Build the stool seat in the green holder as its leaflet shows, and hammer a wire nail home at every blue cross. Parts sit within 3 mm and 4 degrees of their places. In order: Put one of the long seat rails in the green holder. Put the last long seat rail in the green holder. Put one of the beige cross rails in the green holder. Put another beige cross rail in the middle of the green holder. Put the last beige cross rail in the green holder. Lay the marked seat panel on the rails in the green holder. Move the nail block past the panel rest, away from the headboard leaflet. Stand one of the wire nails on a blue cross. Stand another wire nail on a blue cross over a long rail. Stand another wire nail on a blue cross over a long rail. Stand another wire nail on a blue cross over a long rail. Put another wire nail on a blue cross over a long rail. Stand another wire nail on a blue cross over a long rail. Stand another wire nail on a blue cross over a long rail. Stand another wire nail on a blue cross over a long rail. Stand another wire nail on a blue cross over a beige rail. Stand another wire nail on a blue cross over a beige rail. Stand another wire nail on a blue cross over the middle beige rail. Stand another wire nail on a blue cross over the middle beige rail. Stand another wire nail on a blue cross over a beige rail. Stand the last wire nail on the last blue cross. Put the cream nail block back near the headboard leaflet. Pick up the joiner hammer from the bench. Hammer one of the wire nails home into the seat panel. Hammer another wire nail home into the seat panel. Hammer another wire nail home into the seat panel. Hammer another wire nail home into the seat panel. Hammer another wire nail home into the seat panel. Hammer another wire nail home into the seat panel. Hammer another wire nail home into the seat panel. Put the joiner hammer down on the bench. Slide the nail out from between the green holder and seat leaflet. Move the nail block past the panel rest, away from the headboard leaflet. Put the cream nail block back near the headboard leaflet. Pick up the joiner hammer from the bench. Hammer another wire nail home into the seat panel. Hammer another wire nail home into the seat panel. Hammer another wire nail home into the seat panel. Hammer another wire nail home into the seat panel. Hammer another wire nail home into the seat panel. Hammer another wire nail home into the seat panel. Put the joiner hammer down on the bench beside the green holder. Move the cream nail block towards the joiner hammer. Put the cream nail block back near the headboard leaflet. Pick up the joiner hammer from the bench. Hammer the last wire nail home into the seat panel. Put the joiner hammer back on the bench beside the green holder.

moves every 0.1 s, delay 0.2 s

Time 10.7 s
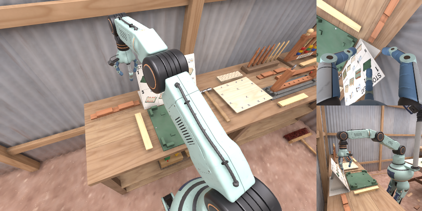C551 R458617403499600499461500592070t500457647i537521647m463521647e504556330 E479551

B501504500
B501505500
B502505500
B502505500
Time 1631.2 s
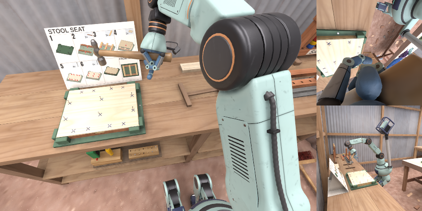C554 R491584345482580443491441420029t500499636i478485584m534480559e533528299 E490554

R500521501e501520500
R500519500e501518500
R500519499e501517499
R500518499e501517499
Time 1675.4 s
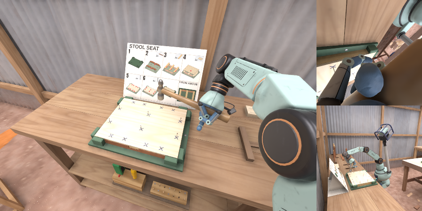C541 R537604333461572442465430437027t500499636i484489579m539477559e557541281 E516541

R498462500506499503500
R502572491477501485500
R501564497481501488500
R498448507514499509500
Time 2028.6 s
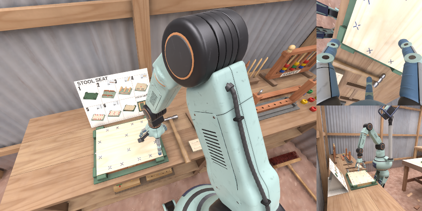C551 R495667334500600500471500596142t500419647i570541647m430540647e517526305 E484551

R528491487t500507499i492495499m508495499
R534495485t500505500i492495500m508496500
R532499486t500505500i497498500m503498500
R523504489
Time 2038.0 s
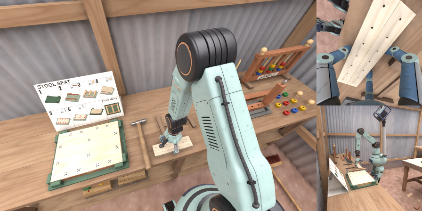C551 R518687335500600500471500596077t500447647i536523646m463523646e525538321 E484551

Rt500502500i501498500m500498500
Rt500507500i489493498m511493498
Rt500513499i477487495m523487495
Rt500522497i471484491m529483491
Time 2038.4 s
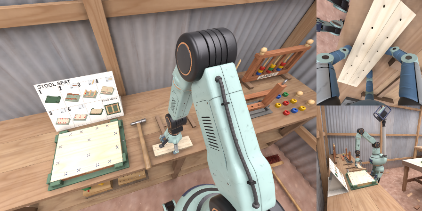C551 R518687335500600500471500596082t500447647i540524647m460524647e525538321 E484551

Rt500523497i480486493m520485493
Rt500521497i492487496m508487496
Ri500487499m501487498
Rt500525496i497483497m503483497
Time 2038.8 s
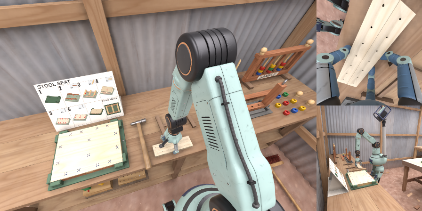C551 R518687335500600500471500596059t500447647i520521643m479521644e525538321 E484551

Ri497482496m504482496
Rt500526496i497481496m504481496
Ri498481496m503481496
Ri498481496m502481496
Ri499481496m501481496
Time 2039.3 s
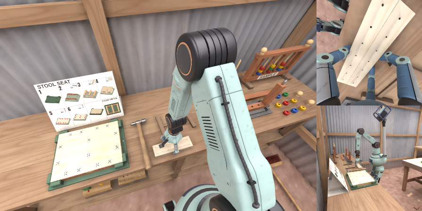C551 R518687335500600500471500596058t500446647i520519644m480520644e525538321 E484551

R500499500m500481497
R500492500i500481497m499481497
R500484500
R500476500i502481497m498481497
R500471500
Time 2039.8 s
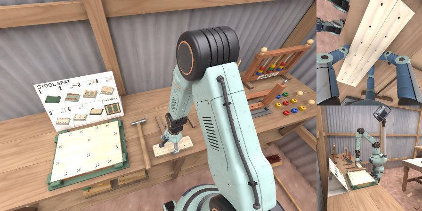C551 R519684335500600500471500596058t500444647i521518644m479518644e525537320 E484551

R500473500i489488494m512488494
R500480500
R500489500
Ri490486494m509486494
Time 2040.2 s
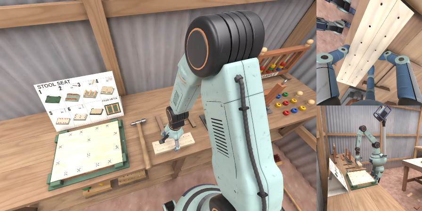C550 R518673336500600500471500596057t500444647i520518644m480518644e528528313 E484551

hold
hold
B500498500
Ri491484494m509484494 B501492500
B501484501
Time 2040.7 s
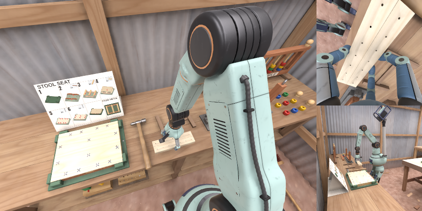C551 R519672335500600500471500596057t500445647i519519644m481519644e529526311 E484551

B501477501
B501472501
B502470501
B502470501
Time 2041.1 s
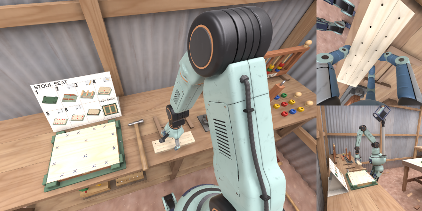C551 R519672335500600500471500596057t500445647i519519644m481519644e529526311 E484551

Rm508483494 B502473501
B501478501
B501486501
Ri490486494m510486494 B500494500
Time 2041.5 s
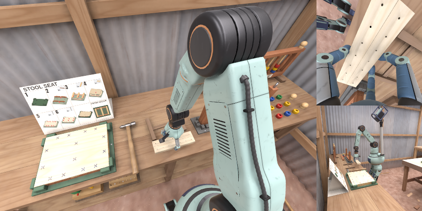C551 R518672335500600500471500596057t500445647i519519644m481519644e528526310 E484551

hold
hold
hold
hold
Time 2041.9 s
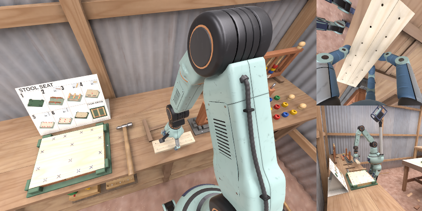C551 R518672335500600500471500596057t500445647i519519644m481519644e529526311 E484551

hold
hold
R500490501
R499480504
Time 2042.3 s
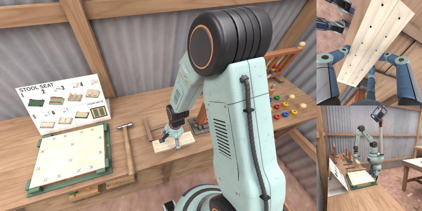C551 R518672335500600500471500596057t500445647i519519644m481519644e529526311 E484551

R497476516
R495478530
R493487543
R491495550
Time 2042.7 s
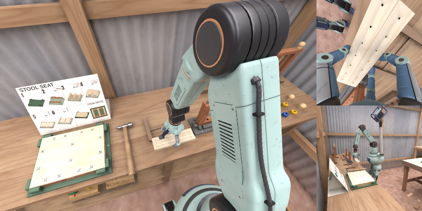C550 R518665339500600500471500596057t500445647i519519644m481519644e530522307 E484551

R491500552
R491500553
R491500553
R491500552
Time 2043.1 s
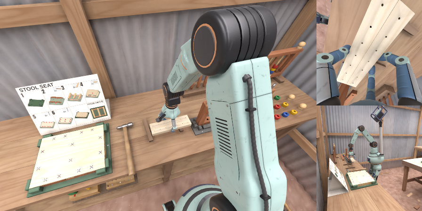C551 R514661359500600499471501596057t500445647i519519644m481519644e530527312 E484551

R491500551
R490499552
R490499553
R491500553
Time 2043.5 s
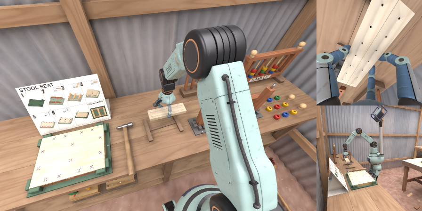C551 R510662382500600499471501596057t500445647i519519644m481519644e528538323 E484551

R491502552
R491506550
R493517540
R495526527
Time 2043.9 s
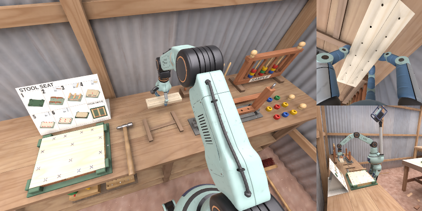C551 R505662405500600499471501596057t500445647i519519644m481519644e527556333 E484551

R498526514
R499520505
R500510501
R500503500
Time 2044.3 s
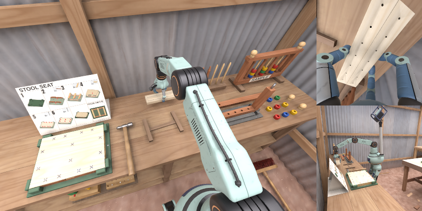C551 R503671417500600499471501596057t500445647i519519644m481519644e525577340 E484551

hold
hold
hold
R500509500
R500519500
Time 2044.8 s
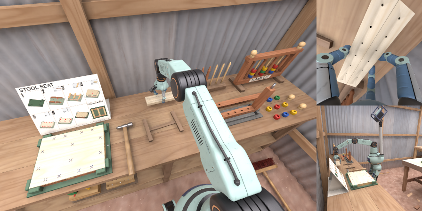C551 R503674418500600500471500596057t500445647i519519644m481519644e525578341 E484551

R500522500
R500518500
R500510500
hold
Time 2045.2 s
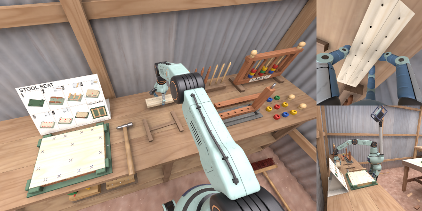C551 R503680418500600500471500596057t500445647i519519644m481519644e525583341 E484551

R500499500
hold
R500500500
R500502500
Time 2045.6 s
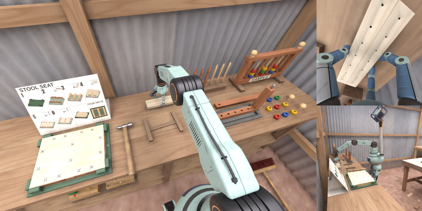C551 R503683418500600500471500596057t500445647i519519644m481519644e525585342 E484551

R500504500
R500505500
R500505500
R500505500
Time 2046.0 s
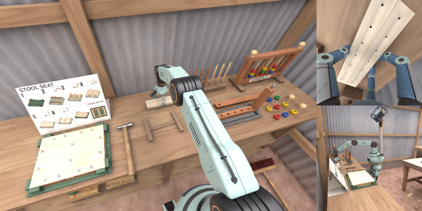C551 R503684418500600500471500596057t500445647i519519644m481519644e525586342 E484551

R500505499
R500505499
R500506500
R500500500
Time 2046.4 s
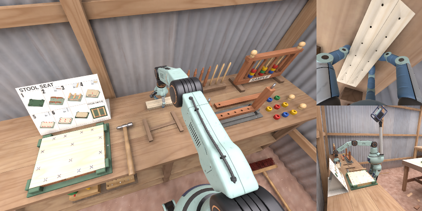C551 R503687418500600500471500596057t500446647i519519644m481519644e525588342 E484551

R500499500
hold
hold
hold
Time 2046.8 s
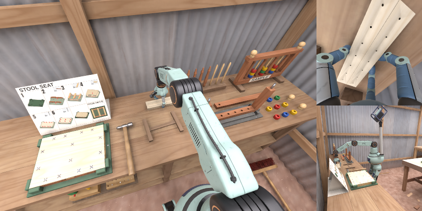C551 R503687418500600499471501596056t500446646i519520643m481520644e525588342 E484551

Ri491485494m509484494
Rt500523497i492488495m508487495
R500501500t500510499i497495498m503494498
Rt500499500i501500500m499500500
Rt500497500i502501500m498501500
Rt500496500i504502500m496502500
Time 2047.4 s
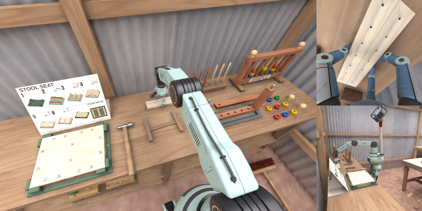C551 R503687418500600500471500596058t500445646i519520643m481520644e525588342 E484551

Rt500488500i523510502m477509502
Ri530513502m470513502
Rt500496500i525506502m475507502
Rt500505500i514503500m485504500
